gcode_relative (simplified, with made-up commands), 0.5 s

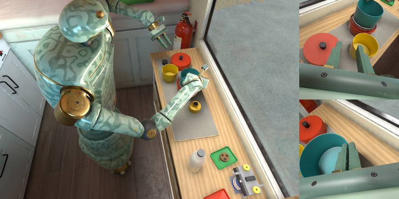R 630 133 147, 34 75 -57, 92 -40 2, 3. L 446 359 185, 65 -55 -53, -65 -76 0, 30. Base. Camera 419 -558 901, -6 57 -82, 100 7 -3

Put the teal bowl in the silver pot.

T1 G91 G1 X0.2 Y0.6 Z-42.9 A0.0 B0.0 C0.0 S0.0
